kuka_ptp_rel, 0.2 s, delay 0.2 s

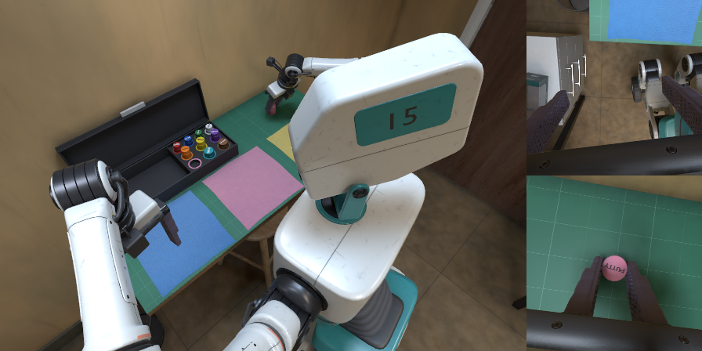R joints 116 68 -120 93 -95 64 37, 564 -448 813, 41 -8 -91, -19 -98 0, 32. L joints 6 136 26 105 -36 101 -151, 305 318 1067, 0 0 -100, 0 -100 0, 128. Torso joints 199. Base. Camera -20 366 1646, 38 -48 -79, -80 -60 -2

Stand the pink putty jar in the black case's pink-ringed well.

R: PTP_REL {A1 2.35, A2 -0.71, A3 2.10, A4 -1.09, A5 1.68, A6 4.17, A7 -1.19}
R: GRIP(26.4)
